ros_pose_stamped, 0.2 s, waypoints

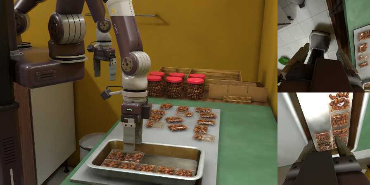R 14 -559 859, -8 -4 -100, -85 -52 9, 75. L 349 -32 919, 0 0 -100, 0 -100 0, 94. Base. Camera -606 -1205 1248, 68 68 -26, 71 -70 1
right_pose: {position: {x: 0.0145, y: -0.5595, z: 0.8593}, orientation: {x: 0.873, y: -0.486, z: -0.026, w: 0.040}}
right_gripper: {position: 0.0749}
left_pose: {position: {x: 0.3486, y: -0.0317, z: 0.9191}, orientation: {x: -1.000, y: 0.000, z: 0.001, w: 0.001}}
left_gripper: {position: 0.0940}
base: {forward: 0.0000, left: 0.0000, turn_left: 0.000}

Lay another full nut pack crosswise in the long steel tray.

right_pose: {position: {x: 0.0284, y: -0.5445, z: 0.8742}, orientation: {x: 0.901, y: -0.433, z: -0.024, w: 0.031}}
right_gripper: {position: 0.0776}
left_pose: {position: {x: 0.3490, y: -0.0313, z: 0.9191}, orientation: {x: -1.000, y: 0.000, z: 0.000, w: 0.000}}
base: {forward: -0.0002, left: -0.0007, turn_left: 0.001}
